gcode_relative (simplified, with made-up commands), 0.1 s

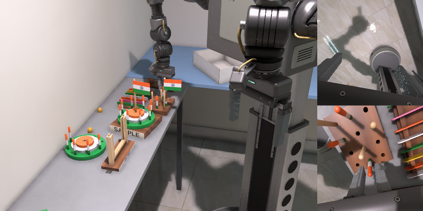R 44 -587 83, 0 0 -100, 48 -88 0, 20. L 495 394 505, 0 0 -100, 0 -100 0, 110. Base. Camera 1019 827 908, -49 -73 -47, -83 56 -2

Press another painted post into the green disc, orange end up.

T1 G91 G1 X0.0 Y0.0 Z0.0 A0.0 B0.0 C0.0 S0.4
